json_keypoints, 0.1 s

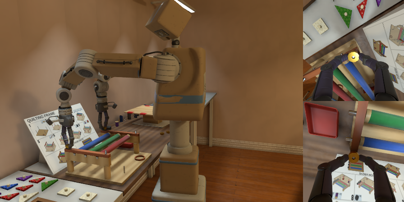R 453 -80 150, 0 0 -100, 2 100 0, 21, tips 0 -19 145, 0 19 146. L 497 217 149, 0 0 -100, 81 -58 0, 22, tips 0 19 146, 0 -19 146. Base. Camera -154 1195 548, 24 -95 -18, -97 -24 -3
{"right": {"points": [453.2, -80.2, 270.2, 452.6, -100.6, 150.1, 453.4, -59.2, 150.2], "thumb": [0.0, -19.0, 144.7], "index": [0.0, 19.0, 146.2]}, "left": {"points": [497.2, 217.1, 269.3, 514.1, 204.7, 149.3, 480.3, 229.1, 149.3], "thumb": [0.0, 19.3, 145.8], "index": [0.0, -19.0, 145.8]}, "base": [0.0, 0.0, 0.000]}

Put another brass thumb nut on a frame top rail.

{"right": {"points": [453.4, -81.8, 269.0, 446.0, -92.7, 148.9, 460.5, -70.3, 149.0], "thumb": [0.0, 2.4, 135.0], "index": [0.0, -13.5, 130.9]}, "left": {"points": [496.0, 217.5, 267.8, 501.7, 205.6, 147.8, 491.0, 230.7, 147.9], "thumb": [0.0, -1.2, 136.5], "index": [0.0, 11.9, 130.8]}, "base": [0.1, 0.3, 0.000]}
